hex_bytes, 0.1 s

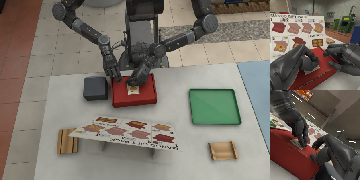R -115 797 414, 22 67 -71, 21 -75 -63, 21, tips 15 30 124, 23 66 126, 6 66 125, -10 40 66, -21 39 60. L -61 802 401, -68 72 -13, 8 24 97, 0, tips 13 -40 124, 23 -47 125, 6 -49 125, -10 -41 60, -22 -40 55. Base. Camera 894, -3 92 40, 100 3 0

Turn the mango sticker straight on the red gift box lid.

800800800800800800B758008008008008008008008008008008008008008008007E178A805800800800FFF800800800800800800800800800800800800800800800800800800
